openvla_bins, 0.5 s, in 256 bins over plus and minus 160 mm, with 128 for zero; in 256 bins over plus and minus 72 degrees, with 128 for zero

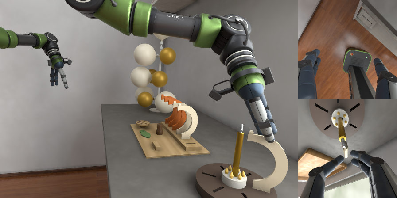R 257 71 432, 41 91 9, 38 -26 89, 16, tips 0 -17 145, 12 16 147, -12 16 147. L -476 -78 1068, 4 97 25, 73 15 -67, 126, tips 0 75 145, 12 -74 147, -12 -74 147. Camera 1098, 5 -98 -19

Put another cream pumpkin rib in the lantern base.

94 85 208 129 101 130 36 128 128 128 128 129 128 128 128 128 128 128 128 128 128 128 255 128 128 128 128 128 128 128 128 128
